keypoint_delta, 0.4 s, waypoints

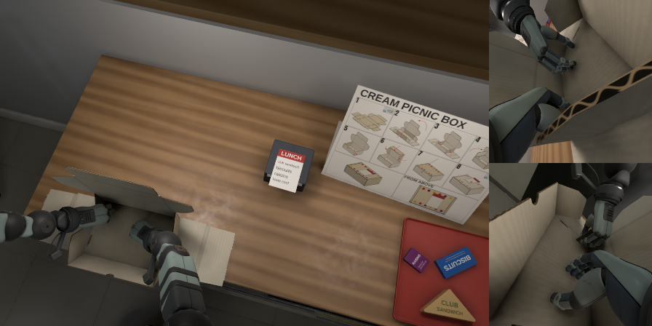R -268 1077 198, -1 100 1, -83 -1 55, 44, tips 14 10 104, 18 65 105, 3 68 105, -10 69 102. L -394 1075 267, -5 95 32, -98 1 -18, 0, tips 13 -31 104, 18 -42 105, 3 -43 104, -10 -43 102. Base. Camera 1952, 0 93 37, 100 0 0

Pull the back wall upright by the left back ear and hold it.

R510455493489505504484496512t499500500i500504500m500502500r499500500 L500517503494502495503502497t506461473i498523486m501510494r501506497 B500500500
